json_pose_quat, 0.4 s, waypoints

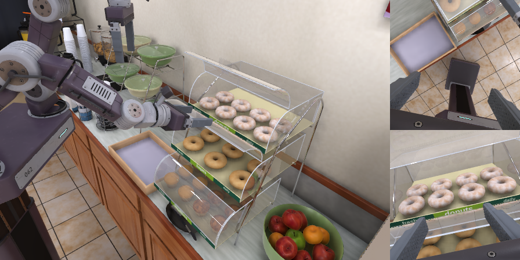R 644 95 1424, 66 66 -35, 71 -71 0, 90. L 390 188 1588, 0 0 -100, 0 -100 0, 110. Camera 683 -649 1866, -5 83 -56, 100 9 3
{"right": {"position": [0.644, 0.095, 1.424], "rotation": [0.219, -0.757, -0.315, -0.529], "gripper": 0.090}, "left": {"position": [0.390, 0.188, 1.588], "rotation": [0.000, -1.000, 0.000, 0.001], "gripper": 0.110}}

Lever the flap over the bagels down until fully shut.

{"right": {"position": [0.655, 0.106, 1.418], "rotation": [0.219, -0.757, -0.314, -0.530]}}
